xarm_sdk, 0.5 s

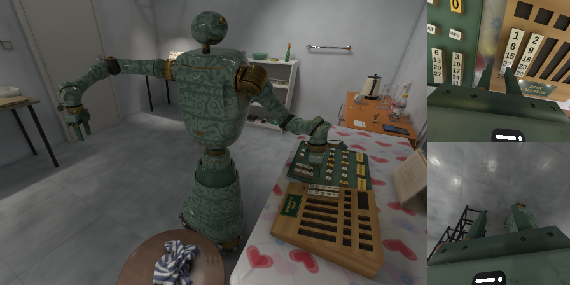R 531 -412 925, 0 0 -100, -81 -58 0, 55. L 115 575 845, -1 19 -98, 100 8 0, 28. Base. Camera 899 615 1369, -72 -50 -48, -57 82 -1
right.set_servo_cartesian([531.0, -412.4, 924.5, -179.8, 0.2, -54.2])
right.set_gripper_position(429)
left.set_servo_cartesian([115.2, 574.9, 845.0, 179.7, -11.1, 94.4])
left.set_gripper_position(216)
base.move(0.0, 0.0, 0.0)

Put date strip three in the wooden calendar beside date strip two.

right.set_servo_cartesian([531.3, -412.6, 924.1, -179.8, 0.2, -54.2])
left.set_servo_cartesian([18.1, 527.6, 823.7, 180.3, -1.7, 93.8])
left.set_gripper_position(341)
